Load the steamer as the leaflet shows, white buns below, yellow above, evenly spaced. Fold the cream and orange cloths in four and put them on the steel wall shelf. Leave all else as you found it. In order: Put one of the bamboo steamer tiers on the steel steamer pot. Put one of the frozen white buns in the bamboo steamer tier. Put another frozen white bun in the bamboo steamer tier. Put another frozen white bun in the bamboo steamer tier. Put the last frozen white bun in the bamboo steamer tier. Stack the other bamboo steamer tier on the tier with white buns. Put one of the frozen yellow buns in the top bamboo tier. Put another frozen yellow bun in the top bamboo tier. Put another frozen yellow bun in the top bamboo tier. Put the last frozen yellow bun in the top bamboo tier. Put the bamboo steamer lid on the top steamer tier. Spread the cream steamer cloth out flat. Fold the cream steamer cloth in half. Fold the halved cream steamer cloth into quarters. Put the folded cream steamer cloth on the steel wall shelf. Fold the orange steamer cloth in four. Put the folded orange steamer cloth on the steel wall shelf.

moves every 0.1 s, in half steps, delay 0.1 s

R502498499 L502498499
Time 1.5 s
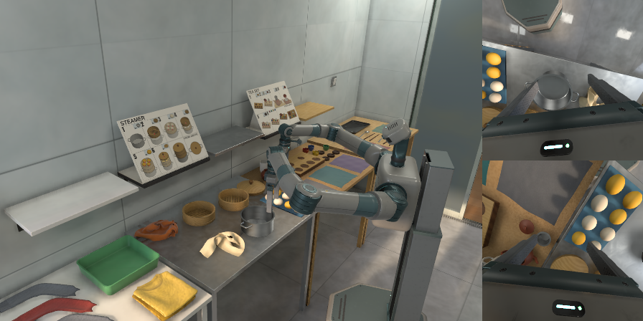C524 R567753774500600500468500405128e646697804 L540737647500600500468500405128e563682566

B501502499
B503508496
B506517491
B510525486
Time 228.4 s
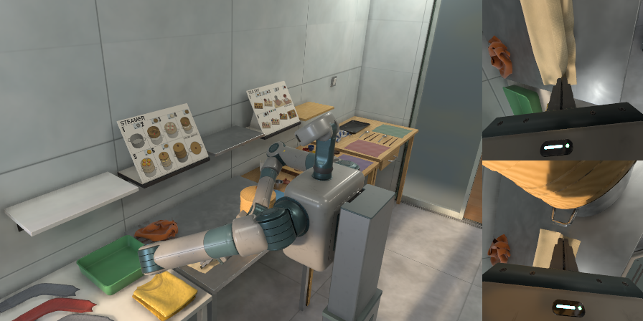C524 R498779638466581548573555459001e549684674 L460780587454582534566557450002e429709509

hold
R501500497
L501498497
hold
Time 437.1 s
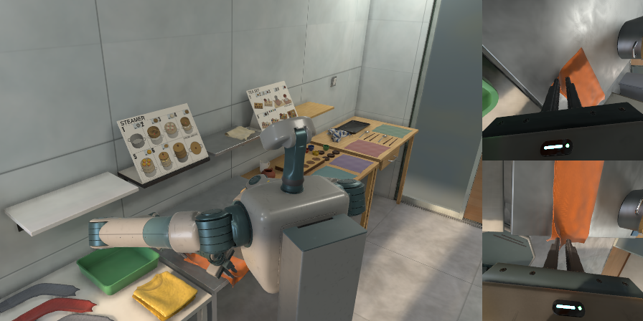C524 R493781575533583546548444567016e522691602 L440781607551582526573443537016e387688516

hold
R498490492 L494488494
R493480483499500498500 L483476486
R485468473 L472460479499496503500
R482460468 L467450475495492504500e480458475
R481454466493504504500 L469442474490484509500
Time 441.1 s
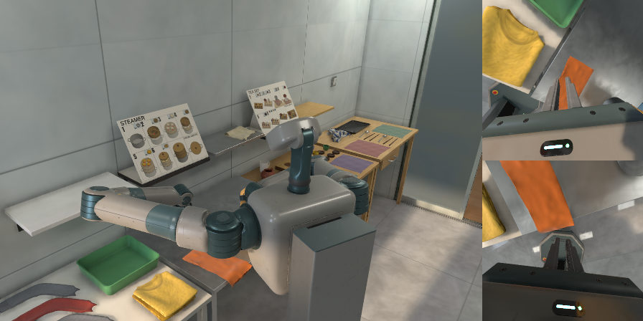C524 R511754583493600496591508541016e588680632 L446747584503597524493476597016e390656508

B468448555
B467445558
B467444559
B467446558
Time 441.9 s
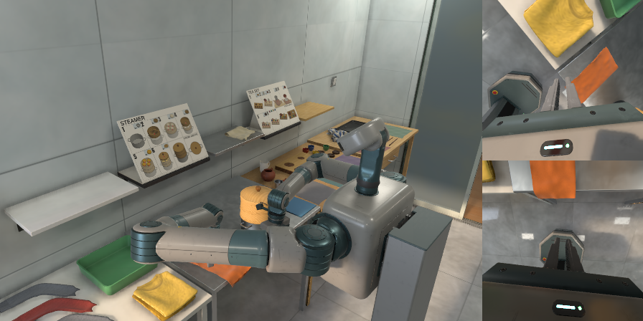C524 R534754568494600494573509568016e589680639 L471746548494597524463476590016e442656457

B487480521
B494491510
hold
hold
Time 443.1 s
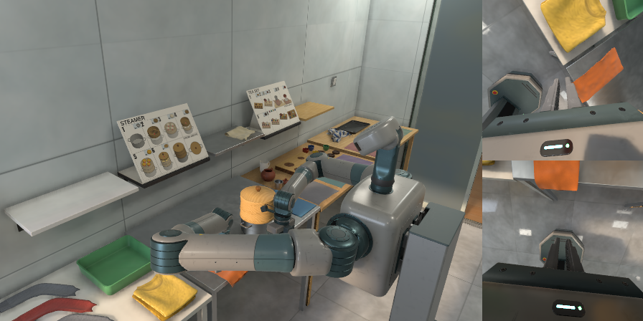C524 R538754566494600494568509572016e589680640 L477747542493597523457476587016e455656450

R499504504497506505540 L507504502505498503540
R494512508495514512540 L510512505508498504540
R488522514493522519540 L515524508514496506539
R483528520491528524511 L519530513518496509500
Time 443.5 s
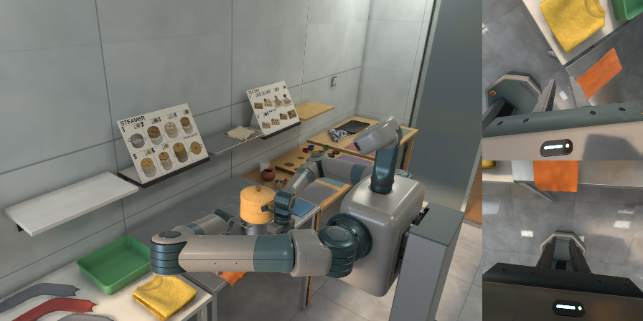C524 R537755567491599493571511570048e591681641 L478748542492596525456474586052e455658449

R480530523492532528500 L521536512521494508500
R479532526490534528500 L521534514522494510500
R479532526490534528500 L521534512522494510500
R479532526490534528500 L521534514522494510500
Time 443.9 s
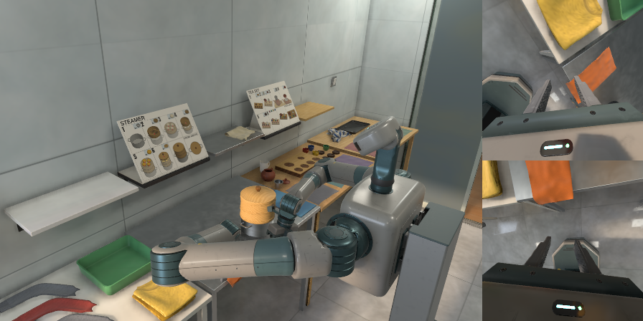C524 R534760570475596491579526555059e602689643 L481754544486592536455462581060e455665447

R479530526491532530500 L521534514522494510500
R479530526491534530500 L521534514524494509500
R481530525490534528500 L521534514524494509500
R480532523490534528500 L521534514522494510500
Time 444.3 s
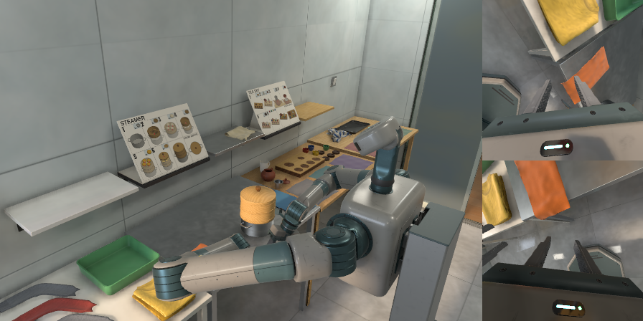C524 R530766575457590492583543536059e614698644 L484760547479586547455449573060e457676446

R480532523490534528500 L519534515522494510500
R482532522491534530500 L520536517521494508500
R484530522491534530500 L521538519521494508500
R485530519491534530500 L524540522522492510500e523574507
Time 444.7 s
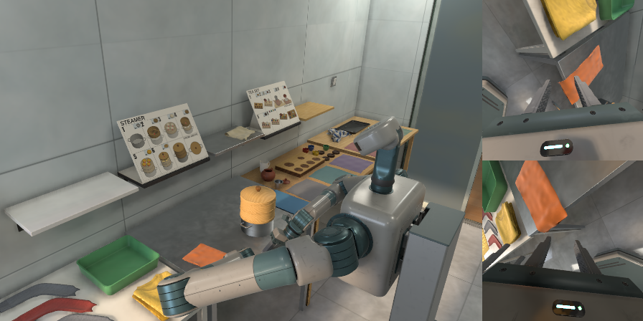C524 R526772579442581497580558516059e625709640 L487766550473578557456438564060e460689445

R487530519492534528500 L524542524522492510500
R487530519492534528500 L525544526522494510500
R486530517491534530500 L523544526522494510500
R488532516491534530500 L522542524522494510500
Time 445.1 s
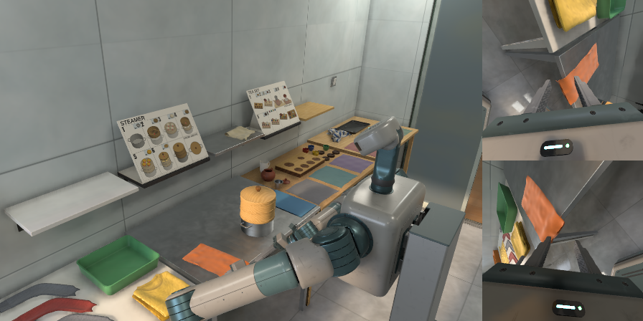C524 R523777583429570506570571497059e635721634 L491774554467568565457428554060e464702446

R492532513491532530500 L524540524522494510500
R492530513492532528500 L524540524522494510500
R494528514491530526500 L524538524521494508500
R493524513493528523500 L521534521519496507500
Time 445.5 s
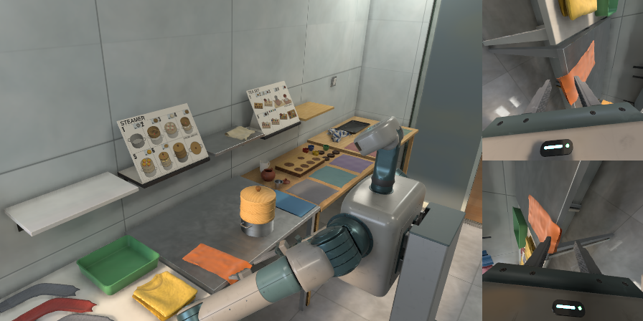C524 R521783586420558517555581480059e643734623 L495782559461557572459419542060e472716447

R495520510494524521500 L516526516514496506500
R496516508497518516500 L512520511510498505500e520528510
L508510506
hold
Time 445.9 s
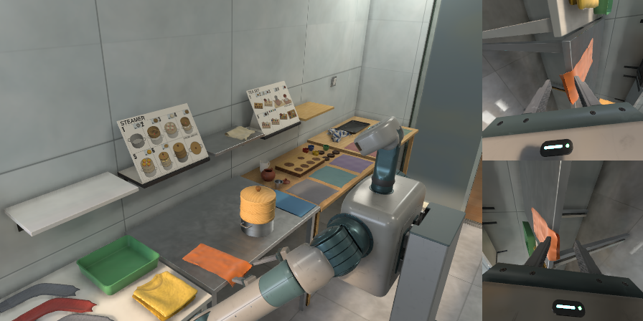C524 R520788588417548528540586469059e648743613 L498787562457548576461414533060e478725449

hold
hold
L502498499502500499500
hold
R499498498
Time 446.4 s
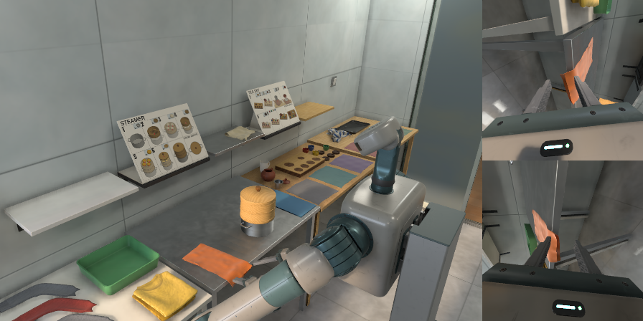C524 R520788588417548529539587469059e648743612 L498788562457548576462413532060e478725449

R499498496
hold
hold
hold
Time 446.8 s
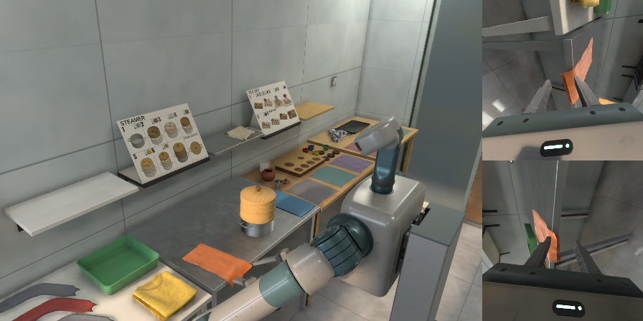C524 R519788588417548529539587469059e647743612 L498788562457547577461413532060e478725449

R497498503500502500530 L497502505500500500530
R489498506 L491504511
R482496510e480494509 L485508519
R477496514 L481510525
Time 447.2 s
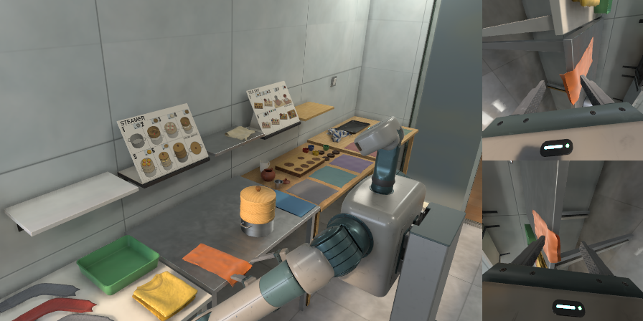C524 R518788589417548529539587468089e646743612 L497788563457547577461413532090e478725450

R474496517498500501500 L479512528
R472496517 L480510529
R471494515 L480506529
R473496513 L480502529
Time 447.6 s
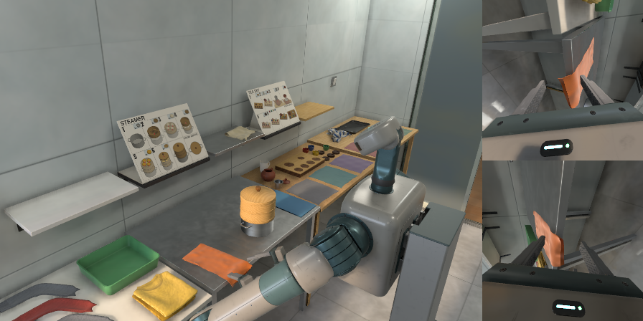C524 R513787592417548529538586467089e642742614 L493791569456547577461413532090e478725454

R472498511 L481500531e493492532
R469496510 L481498531
R469496510 L481496531
R470496512 L482492529
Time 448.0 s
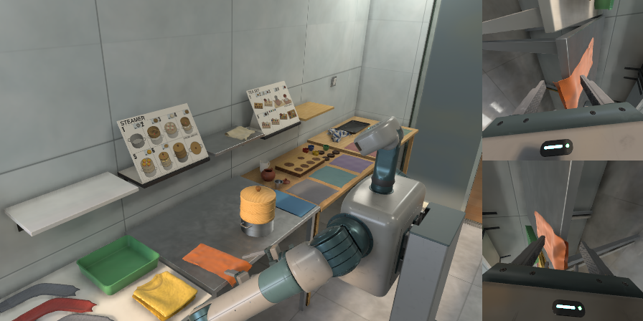C524 R508787594417548529538586467089e638742614 L490791574457547577461413532090e477724457

R472494511 L488482521
R476488510 L492470509
R485480505 L497464499
R494472502 L501460491
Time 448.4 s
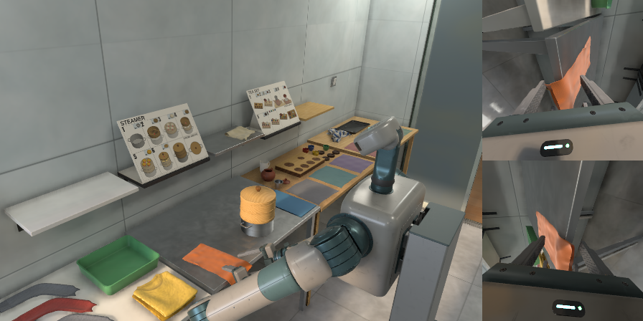C524 R503786596417548529538586467089e634742615 L487788578457548577461413532090e476723460

R500466500 L505462488
R504464499 L507462487
R506468498 L503464491e487482500
R506472498 L502466493
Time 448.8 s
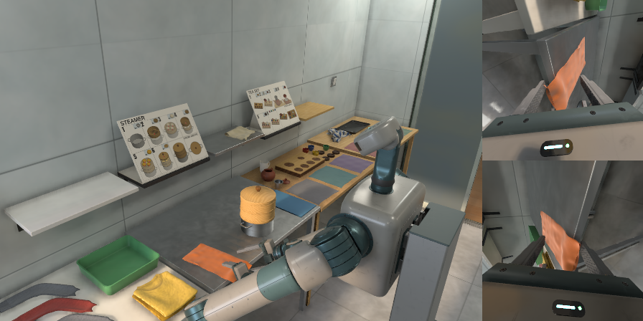C524 R503781596417548529538586467089e633740616 L488781576457548577461413532090e474720458

R504476499 L503472497
R504482499 L503480497
R502488499e496492508 L501486497
Re495494506 L501492497
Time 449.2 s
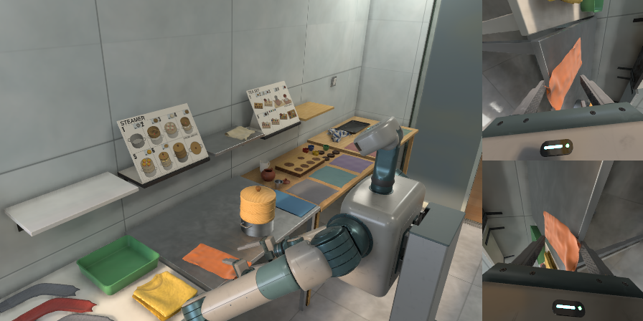C524 R503777596417548529538586467089e633739618 L488777575457548577461413532090e472717458

hold
hold
R502498499 L505496494
R500496500 L507494489499498503500
R499494503503500501500 L508494487
